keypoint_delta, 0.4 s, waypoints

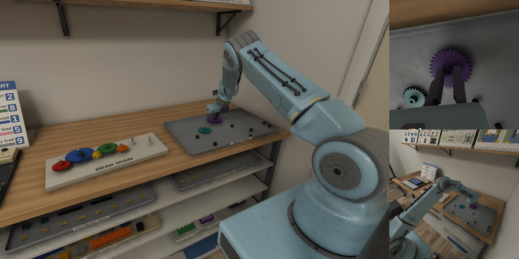R 122 418 982, -21 92 34, 84 0 54, 18. Camera 455, 1 45 89, 100 -1 0

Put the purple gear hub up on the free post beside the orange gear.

R479439484512499507481499488
